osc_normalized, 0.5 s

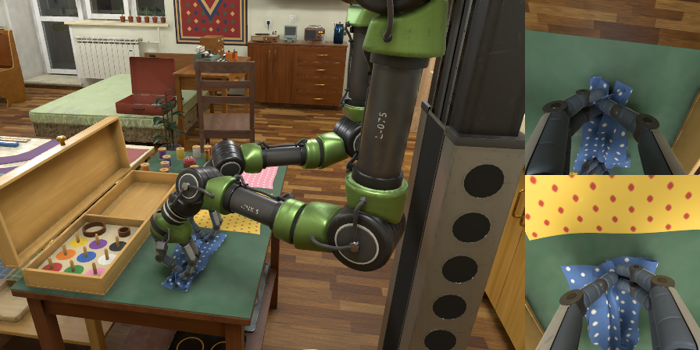R 447 -101 777, 1 0 -100, -100 1 -1, 0, tips 0 -1 144, 12 13 146, -12 12 145. L 461 77 794, 0 0 -100, 100 -1 0, 0, tips 0 -10 139, 12 -19 145, -12 -19 145. Base. Camera 178 773 1371, 11 -90 -42, -99 -13 1

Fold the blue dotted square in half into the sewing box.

[0.000, 0.000, 0.000, 0.000, 0.000, 0.000, 1.00, 0.000, 0.071, -0.060, 0.000, -0.069, -0.043, 0.000, -0.068, -0.040, 0.000, 0.000, 0.000, 0.000, 0.000, 0.000, 1.00, 0.000, 0.000, 0.000, 0.000, 0.000, 0.000, 0.000, 0.000, 0.000, 0.000, 0.000, 0.000]
